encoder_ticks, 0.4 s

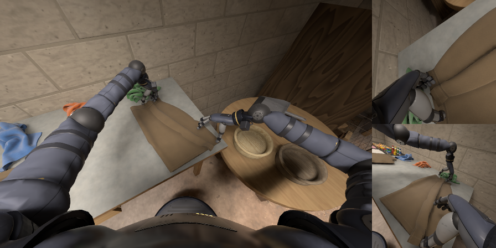R joints 45 57 -60 114 93 -45 -6, 442 -106 874, -21 37 -91, 62 76 17, 90, tips 15 -6 124, 21 100 126, 4 99 125, -13 100 121, -28 99 105. L joints 68 19 -54 48 52 -79 -21, 691 225 848, -20 37 -91, -74 55 39, 70, tips 15 -4 124, 21 -89 125, 4 -89 125, -12 -90 121, -28 -91 108. Torso joints 660. Base. Head 0 53. Camera 125 0 1364, 61 0 -80, 0 -100 0
2565,2694,1367,3340,3101,1532,1985,90,15,-6,124,21,100,126,4,99,125,-13,100,121,-28,99,105,2820,2264,1429,2595,2640,1148,1811,70,15,-4,124,21,-89,125,4,-89,125,-12,-90,121,-28,-91,108,660,0,0,2048,2048,2647

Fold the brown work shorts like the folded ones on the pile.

2607,2634,1362,3291,3136,1437,1792,90,15,-6,124,21,99,126,4,99,125,-13,100,121,-28,99,105,2788,2301,1462,2653,2661,1183,1826,71,15,-4,124,21,-89,125,4,-90,125,-12,-90,121,-27,-91,108,660,0,0,2048,2047,2647
